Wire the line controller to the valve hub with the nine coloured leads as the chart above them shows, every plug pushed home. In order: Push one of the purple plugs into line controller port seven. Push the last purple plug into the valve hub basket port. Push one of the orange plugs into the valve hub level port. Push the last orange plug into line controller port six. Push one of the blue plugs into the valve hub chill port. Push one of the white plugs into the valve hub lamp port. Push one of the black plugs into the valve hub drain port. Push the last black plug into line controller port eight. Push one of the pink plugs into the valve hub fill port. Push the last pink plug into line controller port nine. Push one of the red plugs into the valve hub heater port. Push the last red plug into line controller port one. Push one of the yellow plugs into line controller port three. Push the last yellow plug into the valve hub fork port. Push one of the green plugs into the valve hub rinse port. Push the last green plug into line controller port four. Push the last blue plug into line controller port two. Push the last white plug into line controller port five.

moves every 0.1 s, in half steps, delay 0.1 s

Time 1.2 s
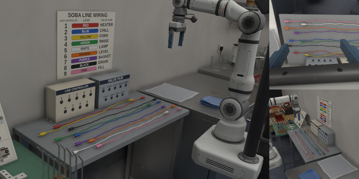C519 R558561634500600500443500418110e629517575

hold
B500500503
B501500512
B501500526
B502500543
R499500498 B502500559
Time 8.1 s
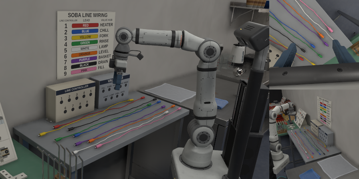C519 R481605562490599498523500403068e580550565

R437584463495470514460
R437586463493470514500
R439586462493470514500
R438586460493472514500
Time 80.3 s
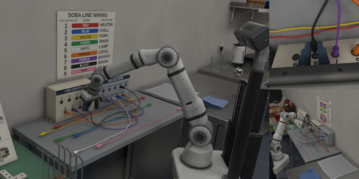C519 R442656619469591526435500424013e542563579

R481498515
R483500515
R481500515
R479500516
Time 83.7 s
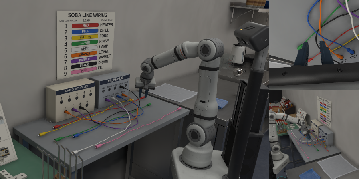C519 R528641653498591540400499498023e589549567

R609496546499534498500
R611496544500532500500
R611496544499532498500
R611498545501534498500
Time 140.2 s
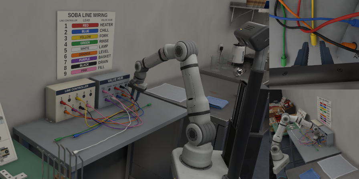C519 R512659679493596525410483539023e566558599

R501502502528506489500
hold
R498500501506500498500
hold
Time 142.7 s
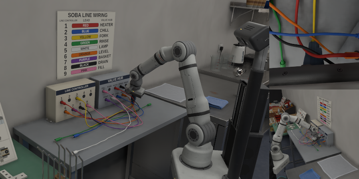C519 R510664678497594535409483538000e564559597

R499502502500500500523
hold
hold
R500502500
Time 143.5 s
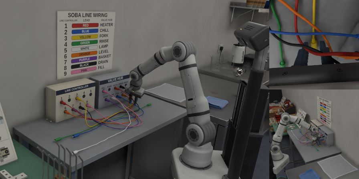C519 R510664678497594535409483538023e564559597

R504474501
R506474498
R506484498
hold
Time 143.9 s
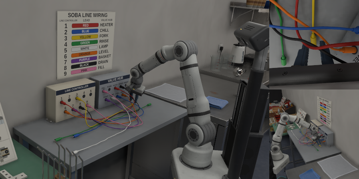C519 R511659678497594535409483538023e566557596

R500498500
hold
hold
R502510508500504500500
R502522514498508501500
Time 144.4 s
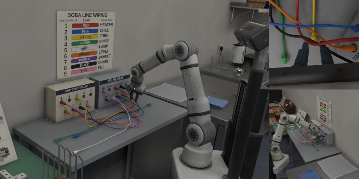C519 R511660678497594535410483539023e565558596

R499530513
R497528505500502500500
R498520501
R498512501
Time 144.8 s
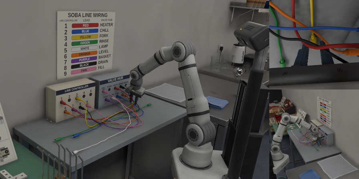C519 R511665680498594535411483542023e563559599

R498506501
hold
R500502500
R501502502500500500477
hold
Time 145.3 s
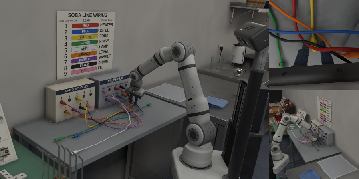C519 R511666680498594535411482541023e563560599

hold
R500502500499500498500
hold
hold
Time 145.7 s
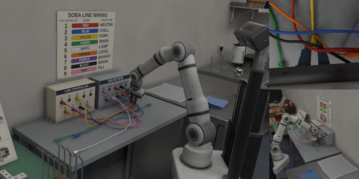C519 R511666680498594535411482541012e563560599

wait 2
R503482497499490498500
R505460495499478496500
R506438490499468496500
R504428484498464494500
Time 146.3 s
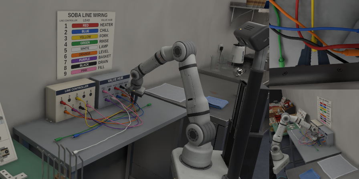C519 R511660679496594534407484532012e566557596

R500422477498462494500
R497422472498462494500
R489426466498462494500
R483430459498464494500
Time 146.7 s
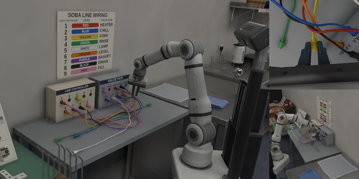C519 R511644674490594532401488505012e573554588

R475438453501464496500
R468442450501462496500
R460448448501462496500
R452454451498462494500
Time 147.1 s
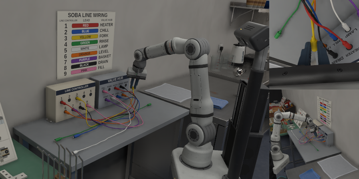C519 R506631665485595529403492478012e576552581

R443466455500462494500
R437478463501462496500
R435508480501462498500
R437536496501462496500
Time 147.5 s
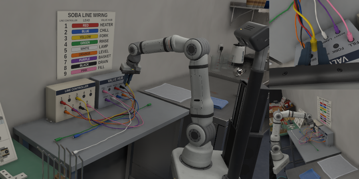C519 R493625656482595525412495453012e573552581

R447556510503462495500
R458558515503464497500
R475548515504468499500
R485536512502472499500
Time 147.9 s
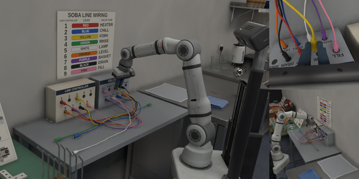C519 R483637658478595521430499429012e565555588

R493520506502484499500
hold
hold
hold
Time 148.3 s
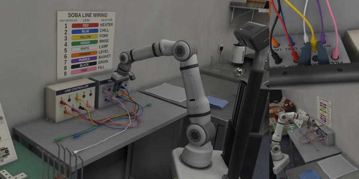C519 R482640659477595520435500424012e564556589

R500500500
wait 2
R490500509
R479498516
R476500519
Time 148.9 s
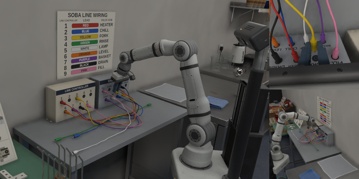C519 R481640660477595520435500424012e562557590

R479500516
R483500515
R482500517
R482500517
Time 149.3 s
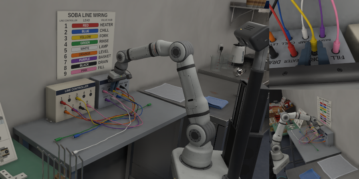C519 R477640663477595520435500424012e558559593

R479500516
R481500515
hold
R491500506
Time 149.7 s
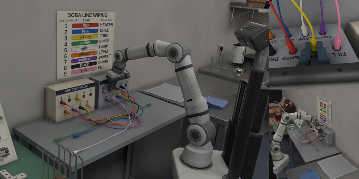C519 R475640665478596519435500424012e556560595

R495500503
hold
hold
R496500501503500503511
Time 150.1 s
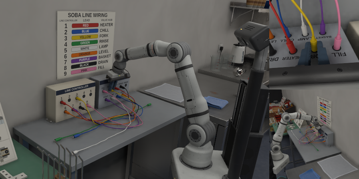C519 R475640665478596519435500424012e557560595

hold
R498500501
R502496499
R509482496
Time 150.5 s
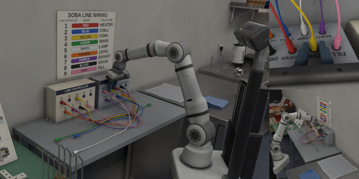C519 R475640665477595520435500424023e558560594

R515468494
R528456495500510500500
R541452500500522500500
R555460506501530502500
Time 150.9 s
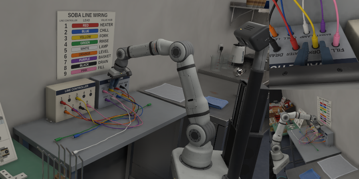C519 R479633664477595522431500427023e562557591

R563470511502534501500
R566480516502538501500
R567488518502538501500
R570494523502538499500
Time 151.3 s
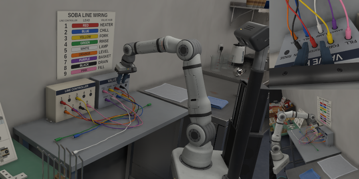C519 R492627666482594528415500447023e570554586

R570496523502538499500
R568498524502538499500
R566500524502538501500
R567506526502538501500
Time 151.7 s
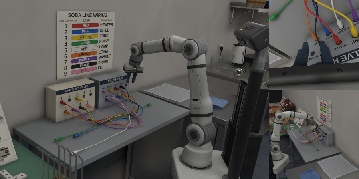C519 R506626671490594533404500472023e575552584

R567512526502538499500
R564520525502536499500
R560528524502536499500
R556536523504538499500
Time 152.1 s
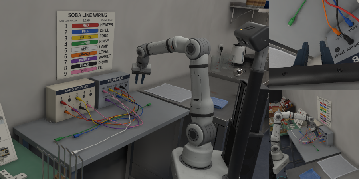C519 R520630677499593536400499499023e577552584

R551546522504538499500
R546552517502538499500
R541556514502538499500
R535562514501538498500
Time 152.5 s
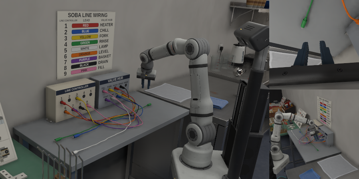C519 R530639681510593537403500526023e575553588

R528564511503536497500
R523564509502536499500
R518560506502536499500
R509550504502534499500
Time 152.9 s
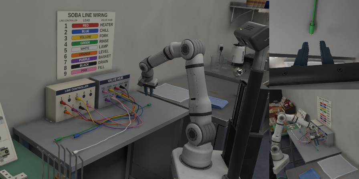C519 R536653683520592534414500551023e571556595

R502538501501528498500
R502518499501516498500
hold
R500500500
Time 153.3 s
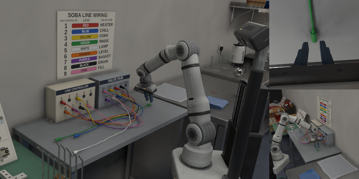C519 R537659683527591531423500564023e568558599

hold
hold
hold
R500512500
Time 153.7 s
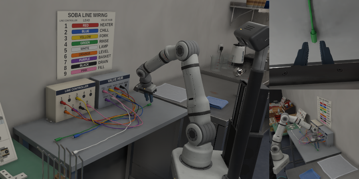C519 R537659683527591531423500564023e568558599

R498524501501498502500
R498530501
R500526500
R502520499
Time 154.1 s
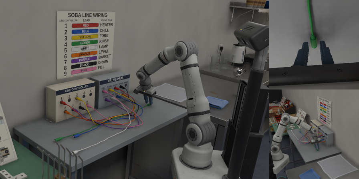C519 R537665683526591532423500564023e566559601

R500512500
R500504500
hold
R500500500500500500477
hold
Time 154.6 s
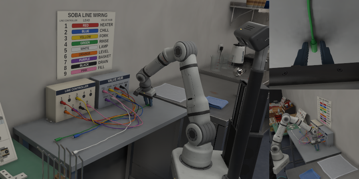C519 R537666683526591532423500564023e566560602

hold
hold
hold
hold
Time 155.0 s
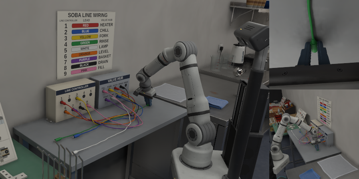C519 R537666683526591532423500564012e566560602

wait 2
R500484500500490500500
R500468500500478500500
R501450498500470500500
R499444496500466500500
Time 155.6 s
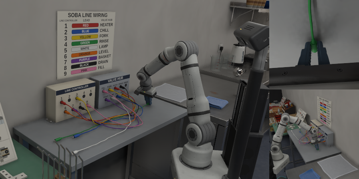C519 R537662683522591534417500555012e569557598

R497438495499462498500
R497436495499462498500
R494436493500462500500
R491438490500464500500
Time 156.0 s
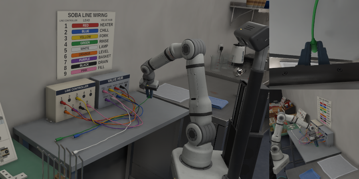C519 R536649682513591539405500531012e576553589

R487440489500464500500
R482440488500462500500
R478442487500462500500
R472444487500462500500
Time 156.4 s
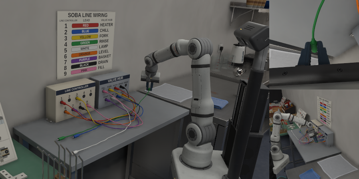C519 R533637680502591541400500504012e581551581

R463450491500464500500
R456458497500464500500
R450470505500462500500
R445482512500462500500
